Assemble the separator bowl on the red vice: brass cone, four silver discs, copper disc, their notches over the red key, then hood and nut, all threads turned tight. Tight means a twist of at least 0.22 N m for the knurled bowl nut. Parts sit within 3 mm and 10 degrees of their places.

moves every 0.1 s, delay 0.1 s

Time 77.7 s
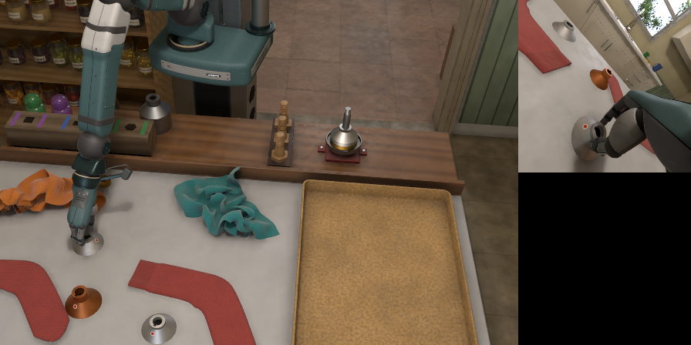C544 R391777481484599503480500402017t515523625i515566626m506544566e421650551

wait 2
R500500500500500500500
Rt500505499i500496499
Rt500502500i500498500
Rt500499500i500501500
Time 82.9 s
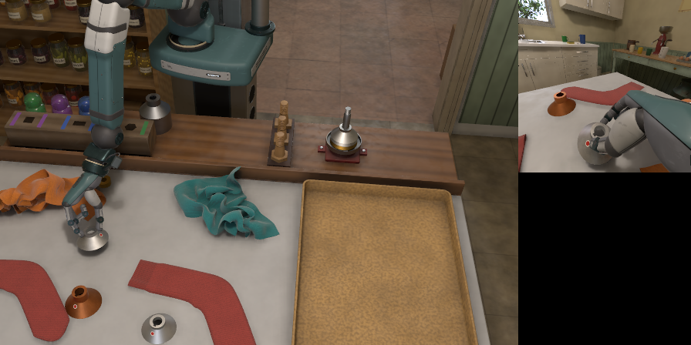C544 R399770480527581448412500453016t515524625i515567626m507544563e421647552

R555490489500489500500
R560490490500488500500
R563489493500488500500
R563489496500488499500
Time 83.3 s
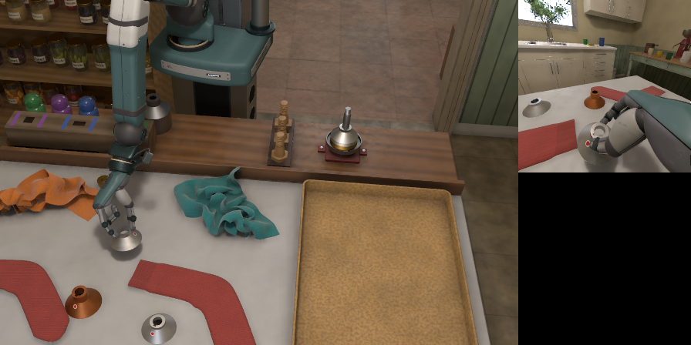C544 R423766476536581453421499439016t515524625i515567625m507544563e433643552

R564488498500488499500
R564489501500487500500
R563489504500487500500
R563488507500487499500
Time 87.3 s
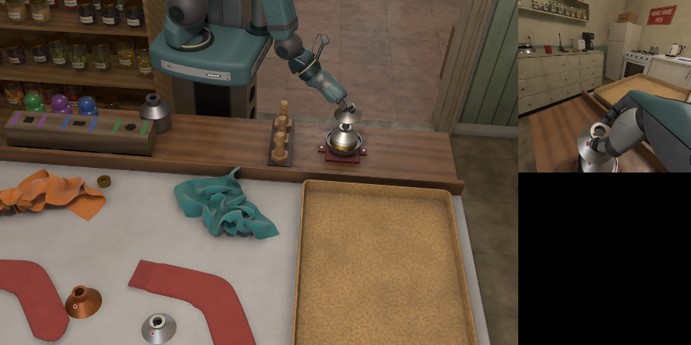C544 R560744567554581523539500408016t515524625i515567625m507544563e487621596

R500512500
R500511500
R499507500
hold
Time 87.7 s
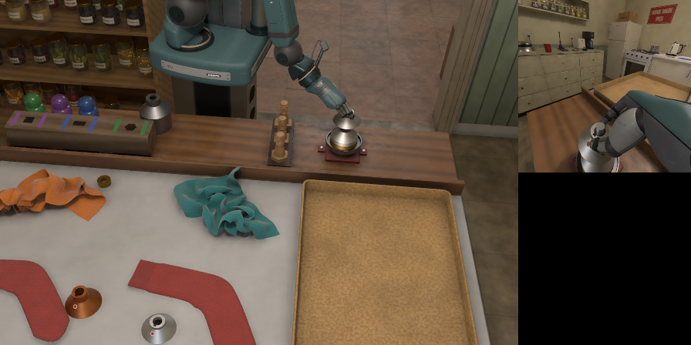C544 R560749566554581523539500408016t515525625i515567625m507544563e492625594

hold
hold
R500511500
R500522500
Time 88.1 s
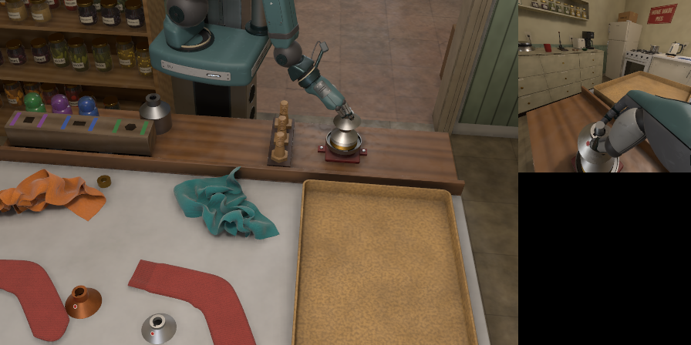C544 R560749566554581523539500408016t515525625i515567626m507544563e492625594

R500526500
R500522500
R499512500
R499504500
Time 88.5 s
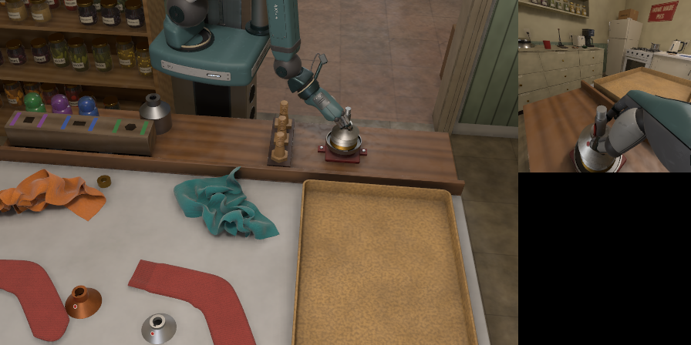C544 R560759567554581523539500408016t515525625i515567625m507544563e500632589

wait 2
Rt500505499i500495499
Rt499500500i500500501
Rt500498500i500502500
Rt500496500i500504500
Rt500490499i500510499m500500503
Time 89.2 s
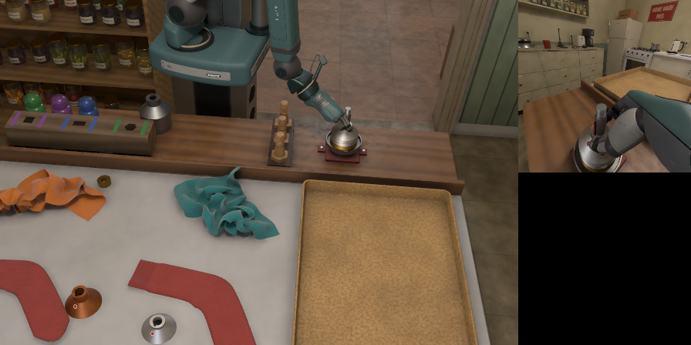C544 R560759567554581523539500408018t515523625i515569626m507544563e501633589

Rt500489499i500512499m500500506
Rt500493500i500508500m500499507
Rm500500506
Rm499500505
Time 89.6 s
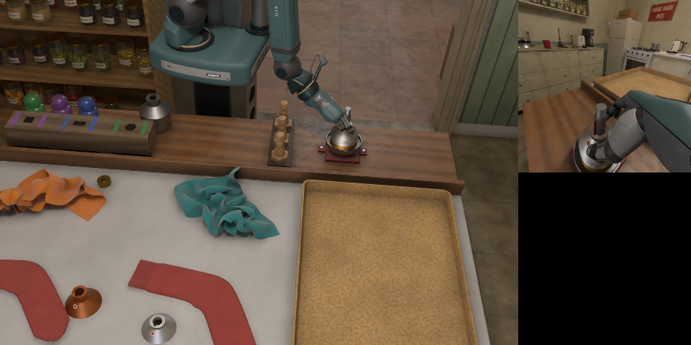C544 R560760566554581523539500408034t515513624i515581625m507543570e501633589

hold
Rm500500502
R500499500
R500491500
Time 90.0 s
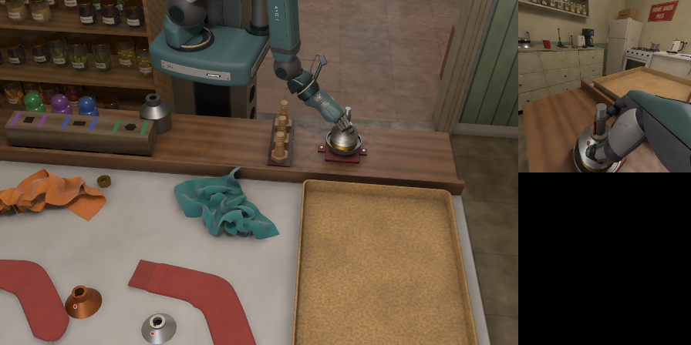C544 R560759566554581523539500408035t515512625i515581626m506543574e501633589

R500476500
R499463500
R499457501
R500456497500501500500
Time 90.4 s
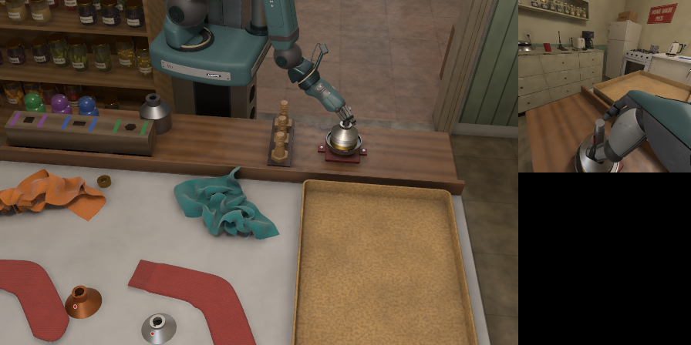C544 R560746566554581523539500408035t515512625i515581626m506543574e490623595

R501458491500502500500
R500471477500504500500
R499492458500508501500
R498507443500510501500
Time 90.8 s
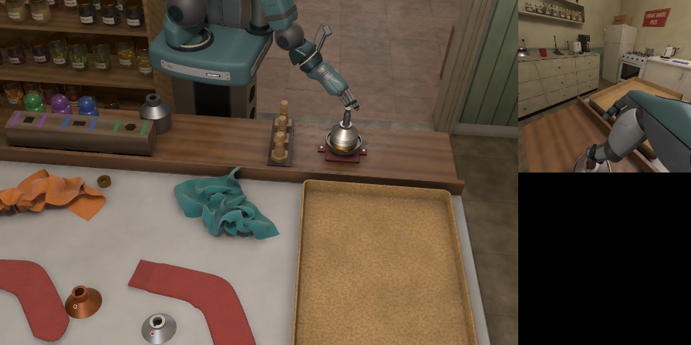C544 R560734560555581520535500406035t515512625i515581626m506543574e480617599

R495512438499511501500
R489512438499511501500
R485512437499511501500
R482513437499511501500
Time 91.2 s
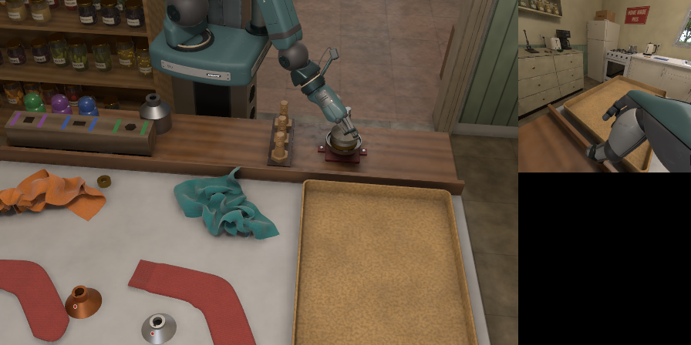C544 R557739531556582510518500402035t515512625i515581626m506543574e484624586

R478513437500511501500
R474512439500511501500
R471512441499511501500
R469512442499511501500
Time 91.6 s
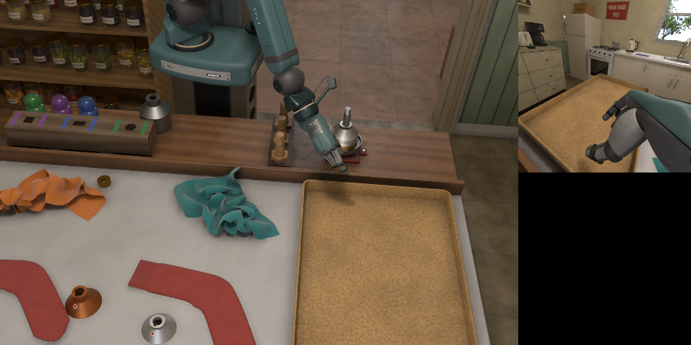C544 R547744506556583501502501400035t515512625i515581626m506543574e484630574

R467512442499511501500
R464511445500510501500
R461511447500510501500
R458511448499510501500
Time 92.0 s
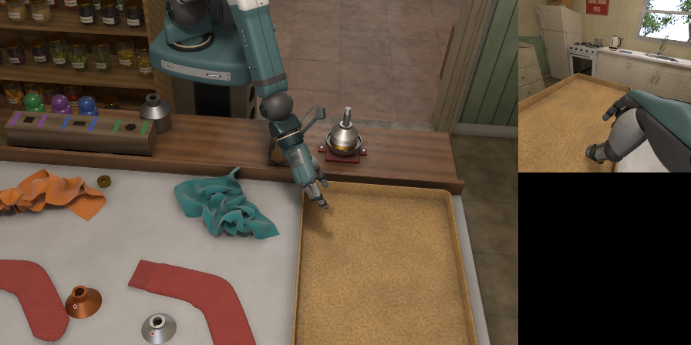C544 R533749482554584493487501401035t515512625i515581626m506543574e480637562

R457511450499510501500
R455510452500510501500
R453510455500509501500
R451510457500509501500
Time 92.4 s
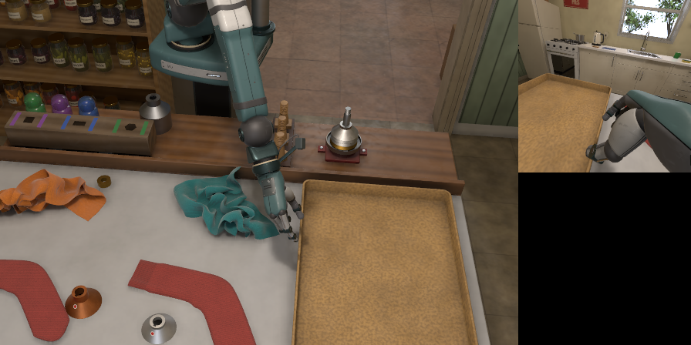C544 R517753464552585487475501403035t515512625i515581626m506543574e475642555

R449510459500509501500
R448510461500509501500
R446510463499509501500
R445509465499509501500
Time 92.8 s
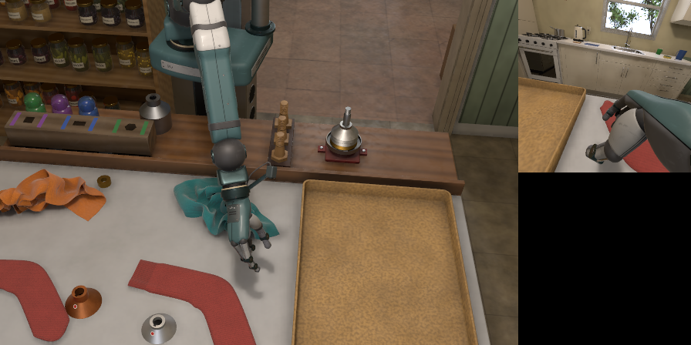C544 R494757445548585480460500408035t515512625i515581626m506543574e465652545

R444509468500509501500
R443509470500509501500
R442509472500509501500
R440509474500509501500
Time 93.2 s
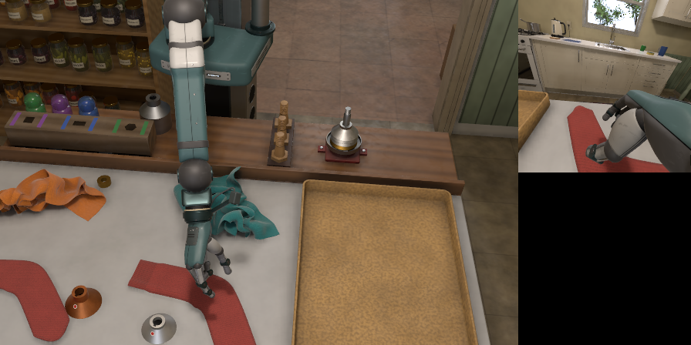C544 R473761433544586475450500413035t515512625i515581626m506543574e457659540

R439508476500509501500
R443511480500508501500
R450515484500507501500
R464519489500505500500
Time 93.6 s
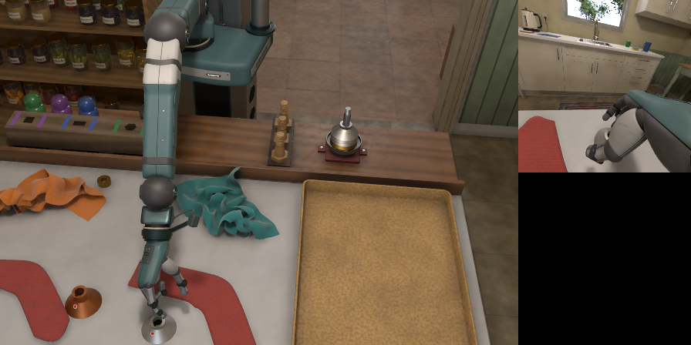C544 R447767423540587470440501420035t515512625i515581626m506543574e445672535

R481521495
R493517499
R497508500
R498501500499500500500
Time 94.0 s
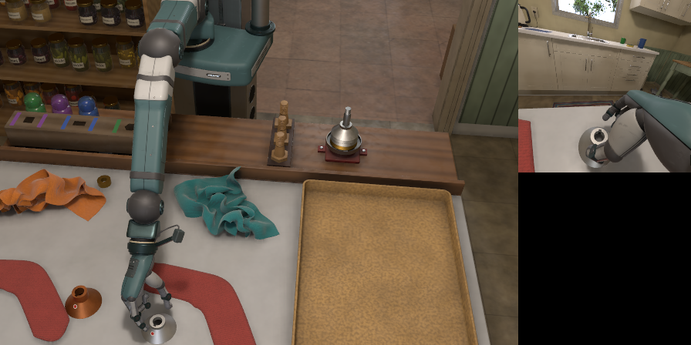C544 R442773421539587469438501422035t515512625i515581626m506543574e443678534

hold
hold
R500505500t500505500i500495500
R500509500
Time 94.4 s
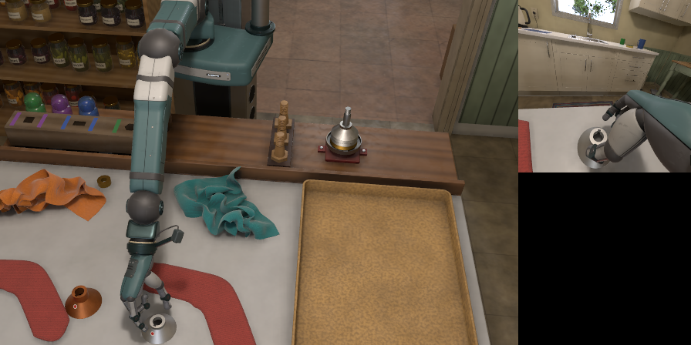C544 R442773421539587469438500422034t515513625i515581626m506543574e443678534

R500511500i500495500
R500509500t500504500i500494500
R499505501t500504500i500494500
R499502501t500504500i500494500
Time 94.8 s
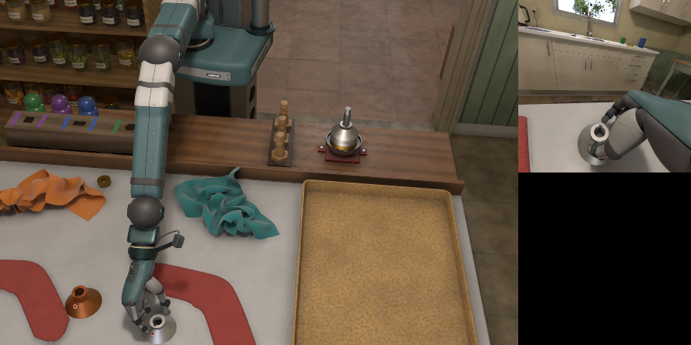C544 R442777421539587469438500422024t515519625i515572626m506543574e443681533

Rt500505500i500494500
Rt500505500i500493500
Rt500505500i500496500
Rt500504499i500495499
Rt500506499i501494498m500500497
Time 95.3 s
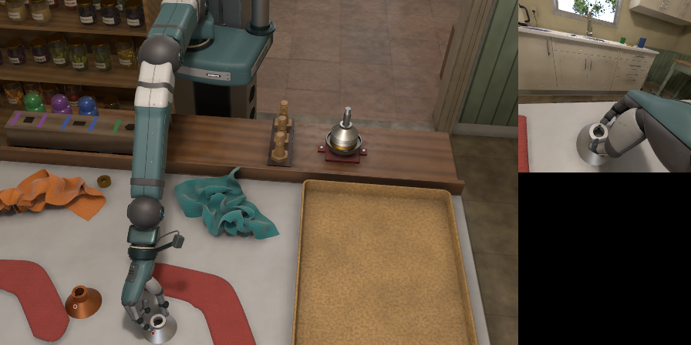C544 R441778421539587469438500422018t515522625i515568626m507543574e443682533

R500500500501499501500
R501499498505492508500t500508498i501492498m500500497
R502499497509484514500m500500497
R503498497510479518500
R503498497509477519500m500500497
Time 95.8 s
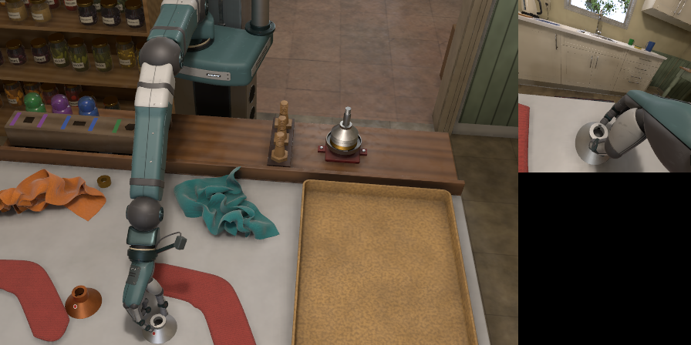C544 R442778421533592479447500415018t515523624i515567626m507544570e443684533

R503499498507475519500
R504499498505475519500
R504499499503474518500
R504500500502474518500
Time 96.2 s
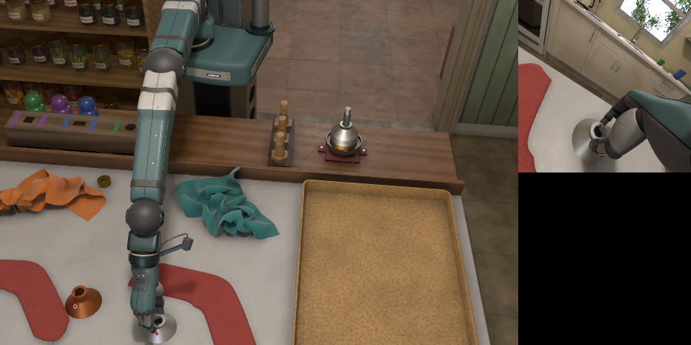C544 R442777421509600498481499402017t515523624i515567625m507544567e444690532

R504500500500474518500m500501499
R504500501498475519500t501505500i501494499m500501500
R503501502495475519500m500500501
R503501503494476519500
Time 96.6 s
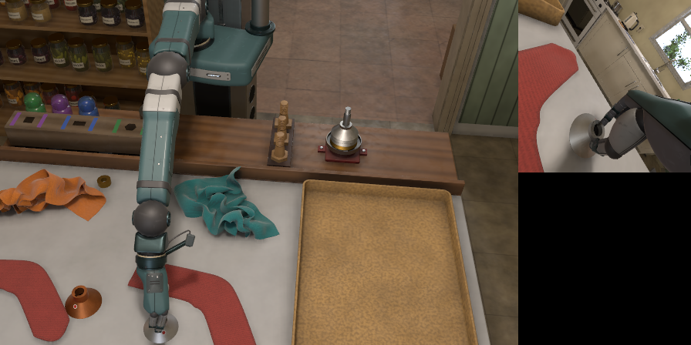C544 R442778421482598497519500402016t515524624i515566625m507544566e446691532

R503501503494480516500t500505499
R503501502495486512500
R501500501496492507500
hold
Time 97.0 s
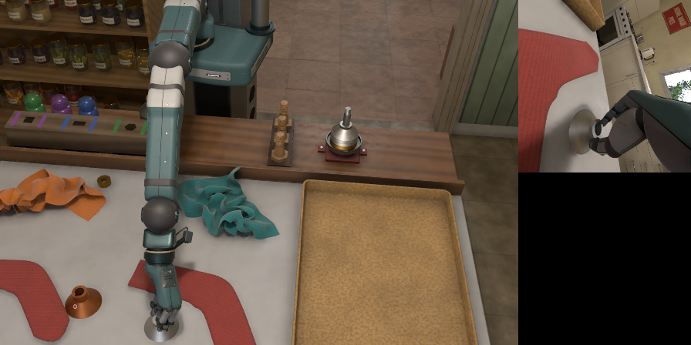C544 R443778421463591480547500412016t516524625i515565625m507544568e448685532

hold
hold
Rt500503500i500498500
Rt501500500i500500501
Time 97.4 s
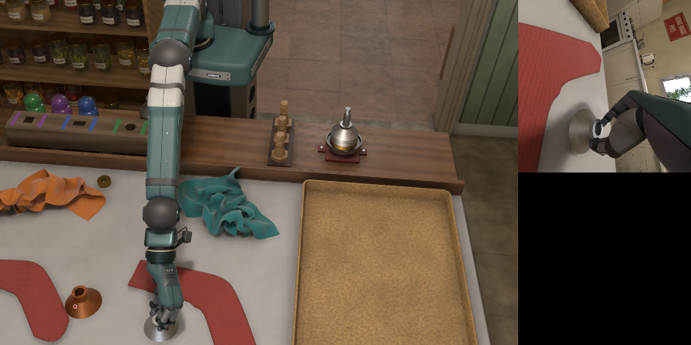C544 R443777421461589478549500413016t515524624i515565625m507544568e448684532

Rt500498500i500502500
Rt500495500i500504500
Rt499490500i500512499m500500502
Rt500494500i500510500
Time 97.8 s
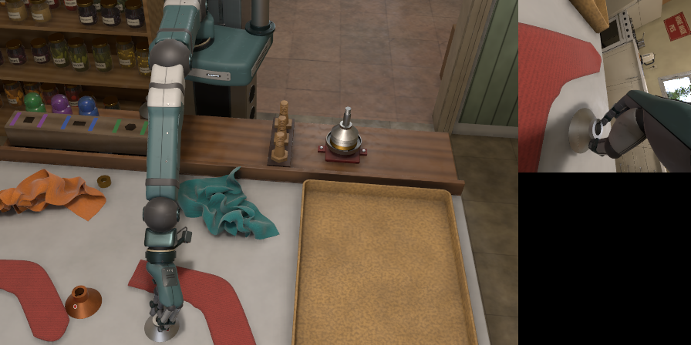C544 R443777421461589478549500413019t516522625i515568626m507544568e448684532

Rm500500505
Ri500501500
Rm499500504
hold
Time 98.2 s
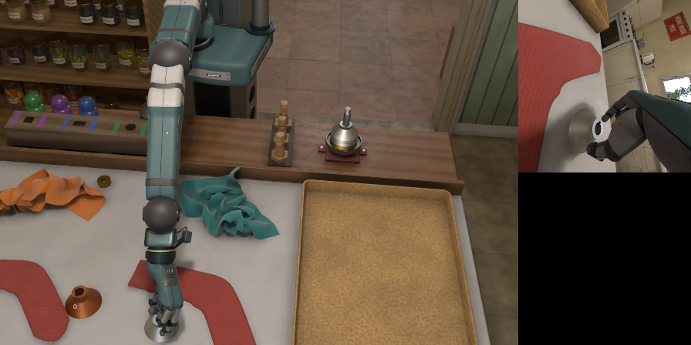C544 R443777421461589478549500413030t515516625i515577626m506544573e448684532

Rt500501500m500500501
hold
R499499499502504496500
R498499498505512489500
R497499498507519484500
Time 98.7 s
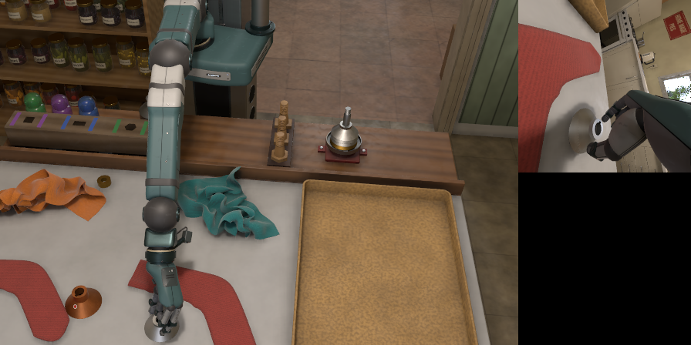C544 R443777421464591482545500410029t515516625i515577626m506544574e448686532

R497499498507523481500
R497499498505525480500
R497499498503526480500
R496500499501527480500
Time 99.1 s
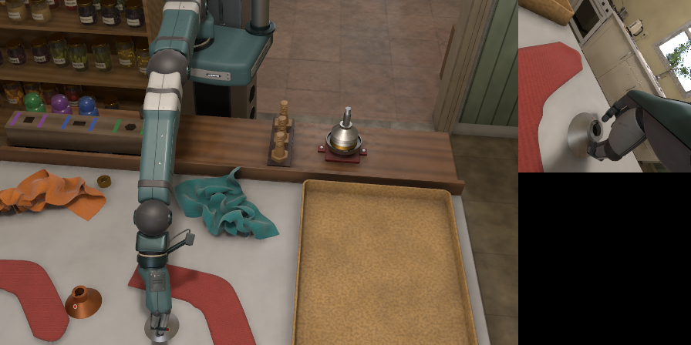C544 R442777421484599497516500401029t515516625i515577626m506544574e446691532

R495500500499527481500
R496500502497527481500
R497500502495526481500
R497500502493525481500
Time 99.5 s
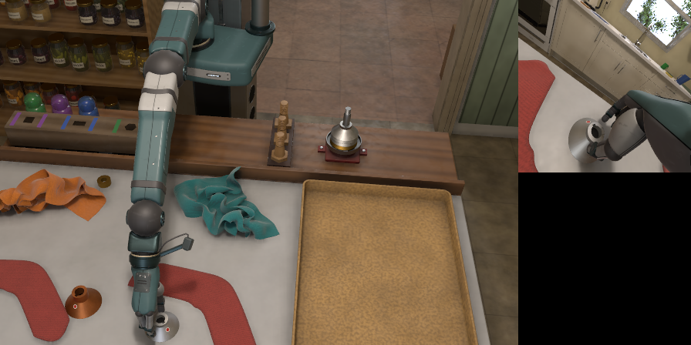C544 R442777421516599495471500404029t515516625i515577626m506544574e444688532

R496501503491524481500
R497501503490521483500
R498501503491515487500
R498501502494509492500
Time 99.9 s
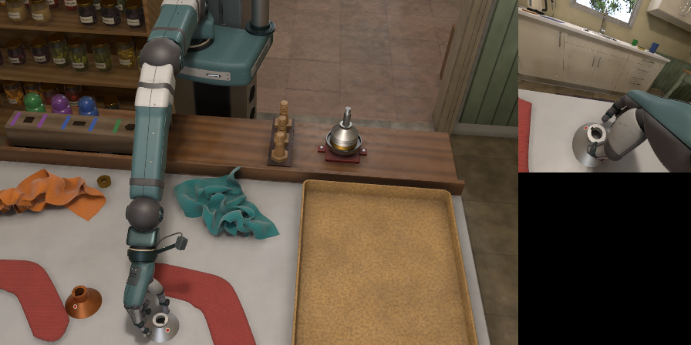C544 R442777421536590474442500418029t515516625i515577626m506544574e443682533

R499501501498504496500
hold
hold
hold
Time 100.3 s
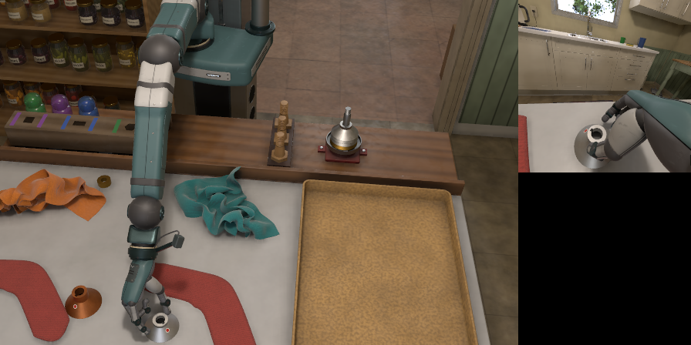C544 R442778421539587469438500422029t515516625i515577626m506544574e443681533

R502500502
R505500504500499500500
hold
hold
hold
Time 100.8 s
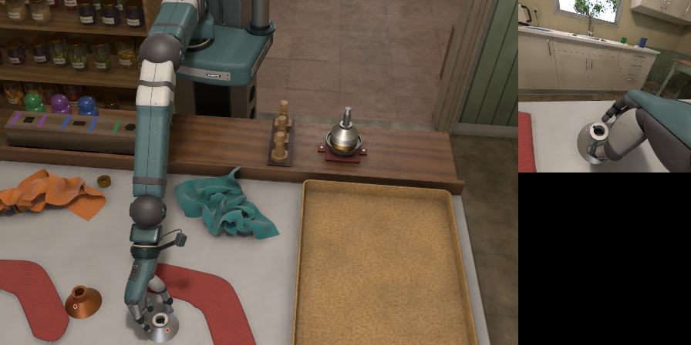C544 R443778422539587469438500421029t515516625i515577626m506544574e443680533

Rt500505500i500494500
hold
Rt500505500i500494500
Rt500505500i500494500
Ri500494500
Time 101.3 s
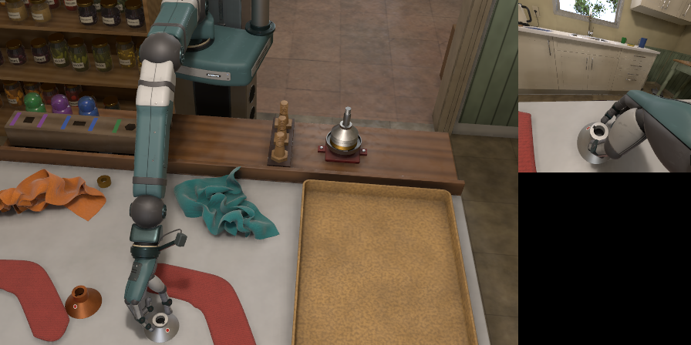C544 R443778422539587469438500421021t516521625i515571626m506544574e443680533

Rt500505500i500493500
Rt500502499i500496499
Rt500506498i501494498m500500498
R500500500501499501500m500500497
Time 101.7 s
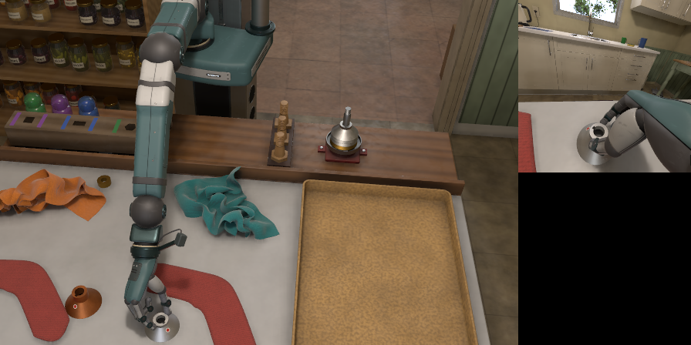C544 R443778422539587469438500421018t516523625i515567626m506544574e443680533

R501499499505492507500t500508499i501494499m500500497
R502498497509484514500t500507499m500500497
R503498497509480517500
R503499497509477518500i500493498m500500497
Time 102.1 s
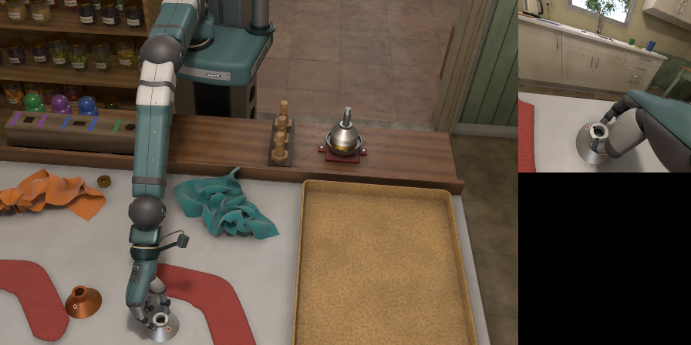C544 R443777422531594482451500413017t515524624i516567626m507544570e444683533

R503499498507476519500
R504500499505475518500m500500497
R504499499503475518500
R504500499502475518500
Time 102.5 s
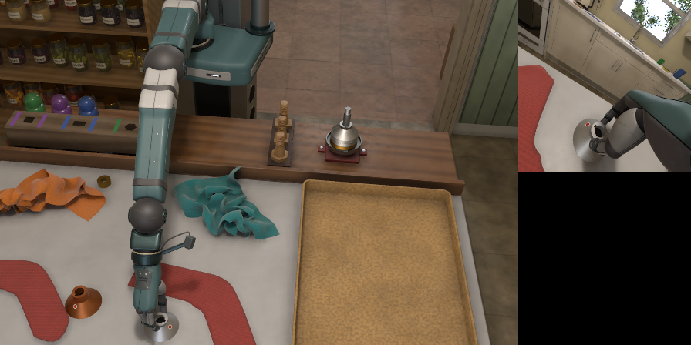C544 R443778422507600499485500401017t515524624i515567625m507544567e445689532

R503500500500475518500
R503501502498475518500
R504500502496476518500
R504500502494477518500
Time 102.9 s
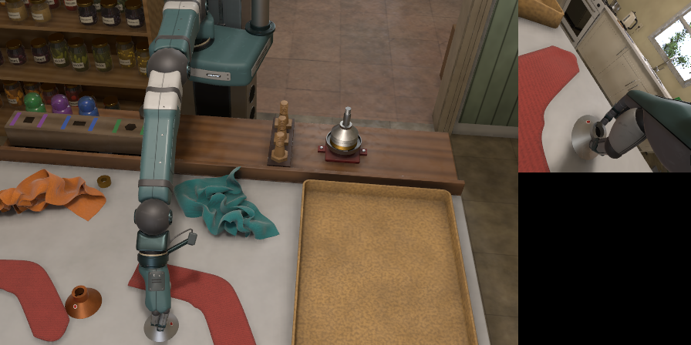C544 R444778422481598495522500402017t515524624i515567625m507544566e447688532

R503500502494480516500
R502501502495485512500
R500501501497492507500
hold
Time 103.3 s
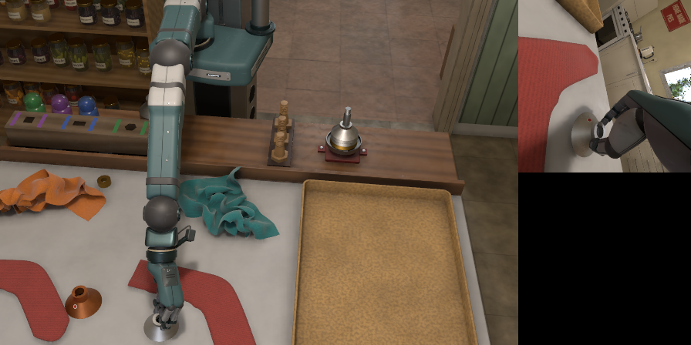C544 R444778422463591481546500411017t515524624i515567625m507544566e449684532

hold
R500499500
hold
hold
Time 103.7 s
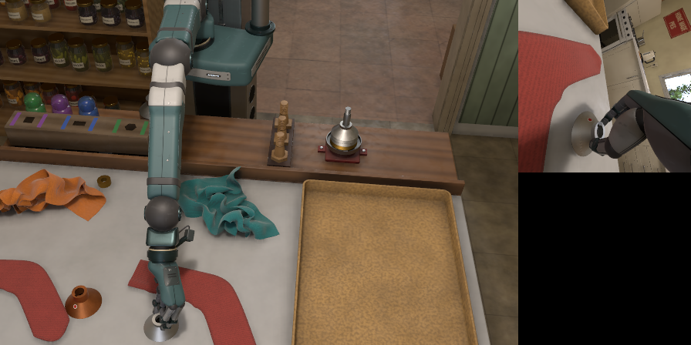C544 R444778422463591480547500412017t515524624i515567625m507544566e448683532

Rt500503500i501497500
Rt501500500i500499500
Rt500498500i500502500
Rt500496500i500504500
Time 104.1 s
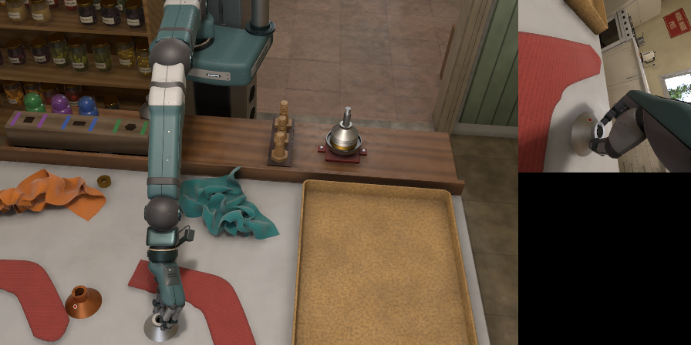C544 R444777422463591480547500412018t516523625i515568626m507544566e449683532

Rt500492500i500510500m500500502
Rt500494500m500500505
Rt500497500m500500506
Ri500501500m500500505
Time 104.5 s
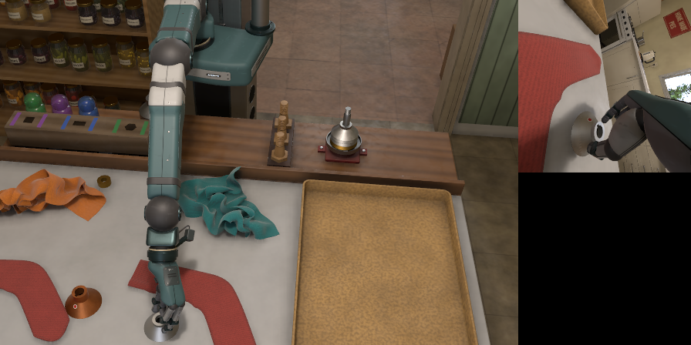C544 R444777422463591480547500412029t516516625i515576626m507544568e448683532

hold
hold
Rm500500501
hold
R499500500502504496500
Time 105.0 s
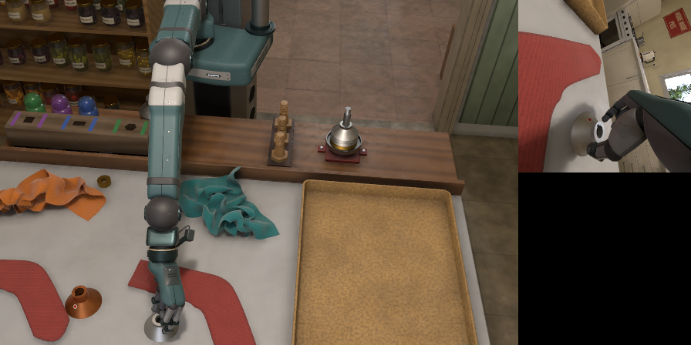C544 R444777422463591480547500412030t515516625i515577626m507543574e448683532

R498499499505512490500
R497499498506519484500
R497500497506523482500
R497499498504525481500
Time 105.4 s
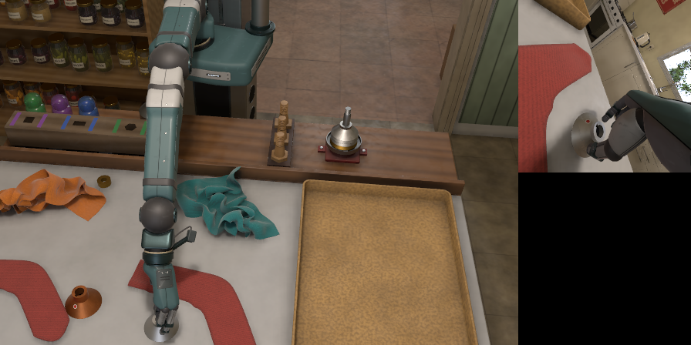C544 R444777422479598495524500403030t515516625i515577626m507543574e447688532

R497500499502526481500
R496499500500526481500
R496500501499526481500
R496500501497526481500
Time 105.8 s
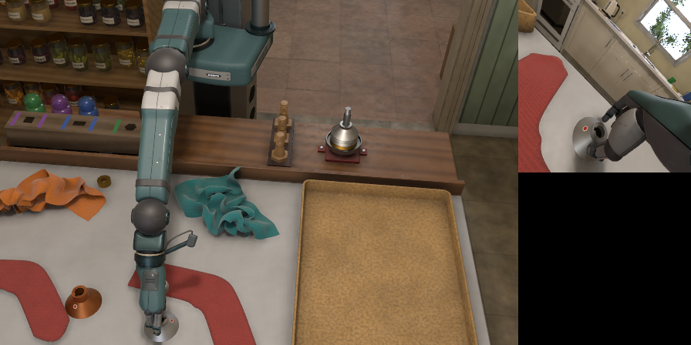C544 R444778422507600499485500401030t515516625i515577626m507543574e445689532

R496500501495526481500
R496501502493525481500
R497501503491523481500
R498501503491519484500
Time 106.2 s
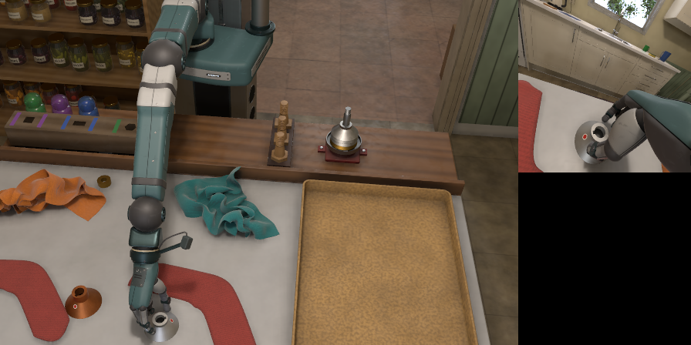C544 R443778422531593482450499413029t515516625i515577626m507543574e444683533

R498501503492514487500
R498501502495509492500
hold
R500500500499501499500
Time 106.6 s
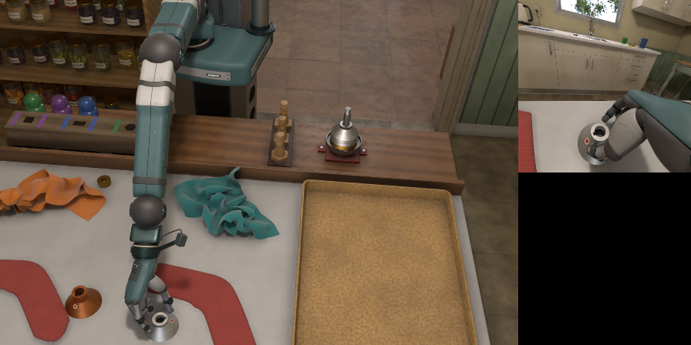C544 R443777422539587469438500421029t515516625i515577626m507543574e443680533

hold
hold
hold
R499500501t499505500i500494500
hold
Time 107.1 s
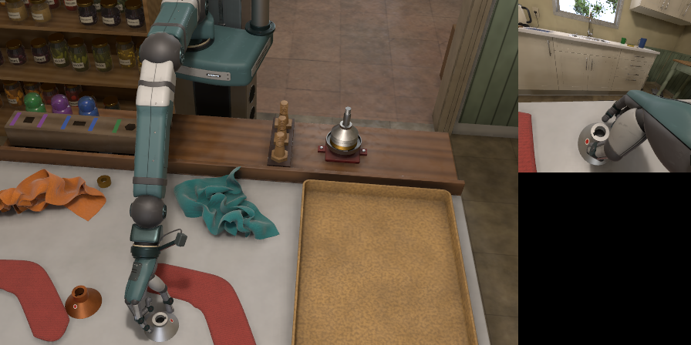C544 R443778422539586469438500422029t515516625i515577626m507543574e443680533

Rt500505500i500493500
Rt500505500i500493500
Rt500505500i500493500
Rt500505500i500493500
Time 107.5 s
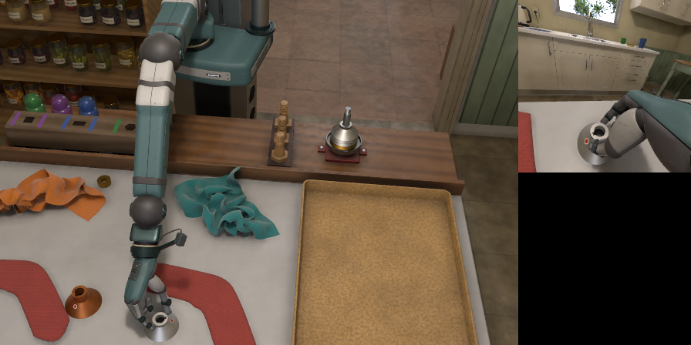C544 R443778423539586469438500422018t515523625i515568626m507543574e443680533

Rt500502499i500496499
Rt501506498i502492497m500500498
Rt501509498i502491497m500500497
Rm500500497
Rm500500497
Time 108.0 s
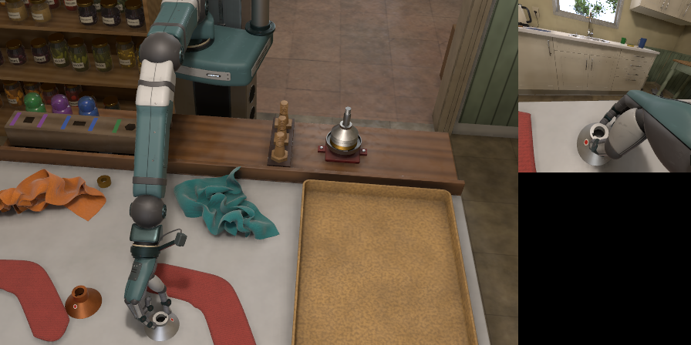C544 R443778423539586469438500422017t515522624i516565625m507544572e443680533

R500499500501499501500m500500497
R500499500503496504500m500500497
R500499499505493507500
R500498499504494505500m500500497
